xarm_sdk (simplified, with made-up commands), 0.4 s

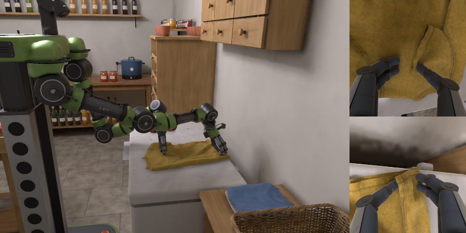R 820 -35 879, 41 -30 -86, 14 -91 39, 32, tips 0 -25 145, 12 24 147, -12 24 147. L 519 20 878, 9 -21 -97, -3 -98 21, 33, tips 0 26 146, 12 -24 147, -12 -24 147. Base. Camera 392 -1189 1484, 14 94 -32, 99 -15 1
right.set_servo_cartesian([819.6, -34.9, 879.5, 155.8, -19.6, 17.5])
right.set_gripper_position(219)
right.move_thumb(0.0, -25.4, 145.3)
right.move_index(11.5, 23.8, 146.8)
right.move_middle(-11.5, 24.4, 146.7)
left.set_servo_cartesian([518.9, 19.8, 877.7, 167.9, -5.4, -0.9])
left.set_gripper_position(219)
left.move_thumb(0.0, 25.5, 145.8)
left.move_index(11.5, -24.1, 146.5)
left.move_middle(-11.5, -24.1, 147.0)
base.move(0.0, 0.0, 0.0)

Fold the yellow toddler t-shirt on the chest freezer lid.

right.set_servo_cartesian([816.3, -8.7, 879.5, 160.2, -19.6, 16.0])
right.set_gripper_position(221)
right.move_thumb(0.0, -26.2, 145.6)
right.move_index(11.5, 23.8, 146.3)
right.move_middle(-11.5, 24.9, 147.0)
left.set_servo_cartesian([517.0, 44.5, 876.5, 170.6, -4.3, 1.3])
left.set_gripper_position(216)
left.move_thumb(0.0, 25.2, 145.7)
left.move_index(11.5, -23.8, 146.4)
left.move_middle(-11.5, -24.0, 147.0)
base.move(0.2, 0.0, 0.0)
